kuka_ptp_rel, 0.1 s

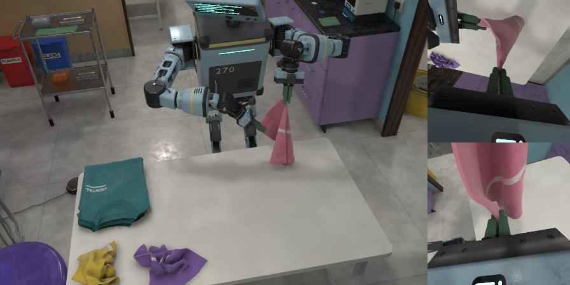R joints 101 31 -90 105 86 -38 -12, 492 41 1021, 19 74 -65, 98 -15 11, 3. L joints 122 34 -78 99 90 -92 -119, 526 128 1182, 32 -13 -94, 9 99 -11, 4. Torso joints 468. Base. Camera 1867 -353 2172, -75 10 -65, 16 99 -5

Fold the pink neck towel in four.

R: PTP_REL {A1 0.99, A2 0.59, A3 0.00, A4 0.63, A5 -0.02, A6 -1.57, A7 0.42}
R: GRIP(0.0)
L: PTP_REL {A1 -0.01, A2 -0.39, A3 -0.16, A4 0.22, A5 -0.31, A6 -0.36, A7 4.05}
L: GRIP(0.0)
